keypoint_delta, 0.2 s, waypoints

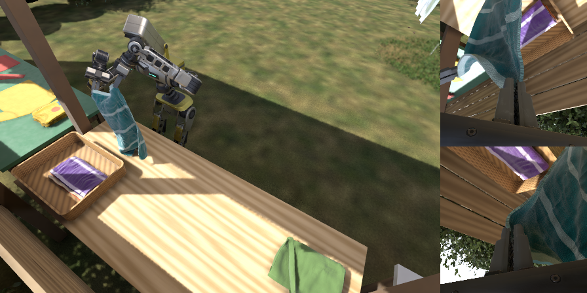R -638 742 998, -11 56 -82, 83 51 24, 3. L -448 611 889, -57 80 -20, 6 -20 -98, 3. Base. Camera 1936, 4 75 66, 100 -6 0

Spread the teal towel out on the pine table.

R502425498515527517517533531 L534486490487496516497500524 B500500500
